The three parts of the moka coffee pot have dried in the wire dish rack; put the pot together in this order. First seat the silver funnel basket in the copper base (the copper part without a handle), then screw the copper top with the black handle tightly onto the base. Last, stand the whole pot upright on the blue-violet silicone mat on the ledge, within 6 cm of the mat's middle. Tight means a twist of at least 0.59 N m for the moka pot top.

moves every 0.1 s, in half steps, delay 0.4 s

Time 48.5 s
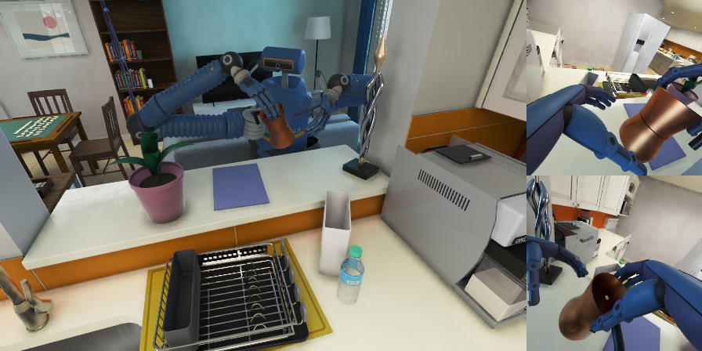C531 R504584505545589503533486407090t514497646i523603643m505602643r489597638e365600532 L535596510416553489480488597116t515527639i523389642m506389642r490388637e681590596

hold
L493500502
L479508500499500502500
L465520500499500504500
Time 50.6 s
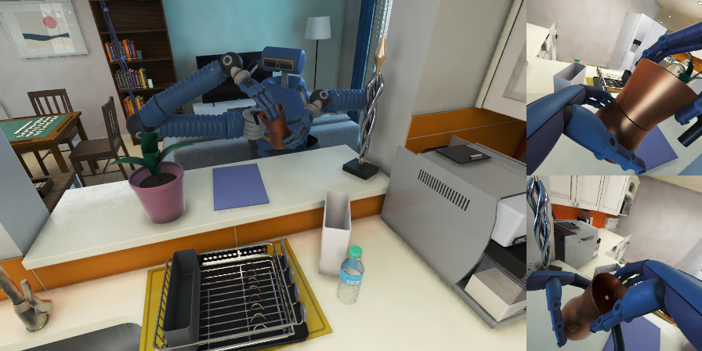C531 R504584504545589503533486407090t514497646i523603643m505602643r489597638e365600532 L515608507413548488480488597106t515519641i523398642m506398642r490397637e671598579

Lt500488504i499507500m500505500r500502500
Lt500472503i499517499m500512499r500505500
Lt501454499i498527497m500516498r500508500
hold
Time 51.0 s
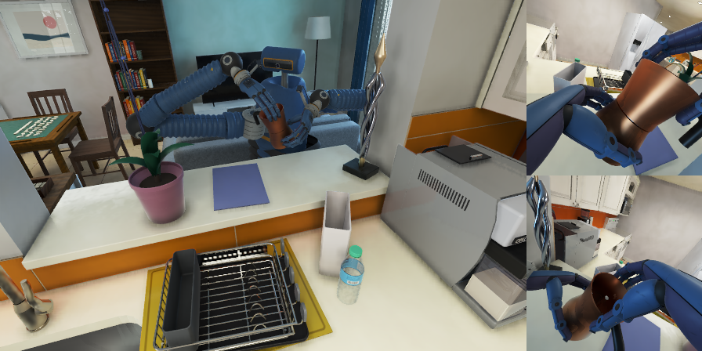C531 R504584504545589503533486407090t514497646i523602643m505602643r489597638e365600532 L515608507413548488480488597091t516512642i523408642m506403642r489406637e671598579

R501492504500504500500 Lt502455497i498530496m500518498
R503494505504516501500 Lr501509500
R505494506507526504500e508462500
R506494508510534507500e515442500
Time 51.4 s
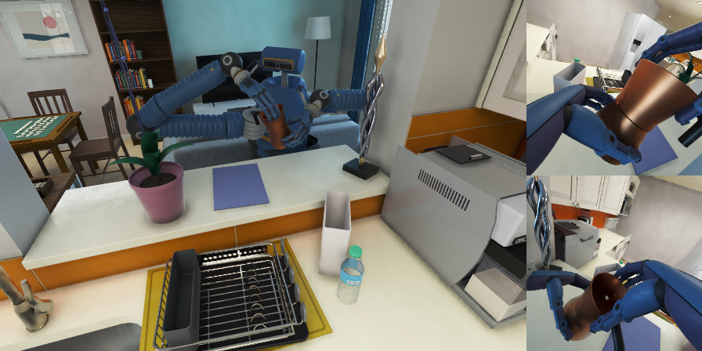C531 R504584504545589503533486407090t514497646i523602643m505602643r489597638e365600532 L515608507413548488480488597087t515509643i523408642m506404642r489405637e671598579

R507494506514540508500
R505494506516542509500
R505492506516544509500e521394548
R507492506516548509500e534388547
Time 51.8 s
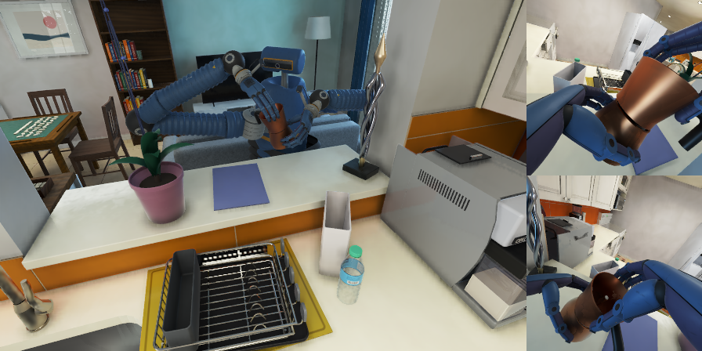C531 R505584504544590500521490403090t514497646i523602643m505602643r489597638e367591532 L515608507413548488480488597087t514509643i523409642m506405642r489405638e671598579

R508494502518552509500e545376559
R506494502520556510500e556374566
R506492502520556510500e562388543
R508494502520554510500e563414504 Lt503458497i498532495m499520497r501509500
